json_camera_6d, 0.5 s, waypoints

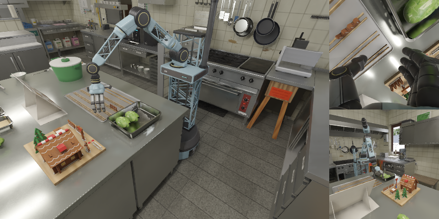R -470 -21 1220, 4 93 36, 20 34 -92, 92, tips 0 -59 176, 30 56 178, 0 57 178, -30 56 178. Base. Camera 794, 3 -82 -57
{"arm": {"position": [-0.470, -0.021, 1.220], "rotation": [0.978, -0.112, 0.176, 0.204, 0.345, -0.916], "gripper": 0.092, "thumb": [0.000, -0.059, 0.176], "index": [0.030, 0.056, 0.178], "middle": [0.000, 0.057, 0.178], "ring": [-0.030, 0.056, 0.178]}, "base": [0.000, 0.000, 0.000]}

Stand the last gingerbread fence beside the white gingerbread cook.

{"arm": {"position": [-0.424, -0.068, 1.294], "rotation": [0.715, -0.245, 0.655, 0.695, 0.359, -0.623], "gripper": 0.093, "thumb": [0.000, -0.059, 0.176], "index": [0.030, 0.057, 0.178], "middle": [0.000, 0.057, 0.178], "ring": [-0.030, 0.057, 0.178]}, "base": [0.000, 0.000, 0.000]}
